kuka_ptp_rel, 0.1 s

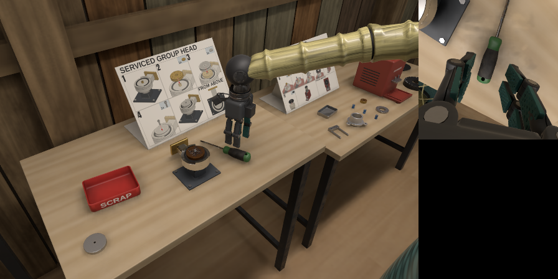R joints 103 26 68 91 -79 -74 25, 799 -32 93, 1 0 -100, 59 -81 0, 50. Torso joints 654. Camera 78 317 704, 74 -26 -62, -34 -94 -2

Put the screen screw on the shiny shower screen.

PTP_REL {A1 1.07, A2 -1.80, A3 0.32, A4 -0.96, A5 1.70, A6 -0.79, A7 2.72}
GRIP(24.1)
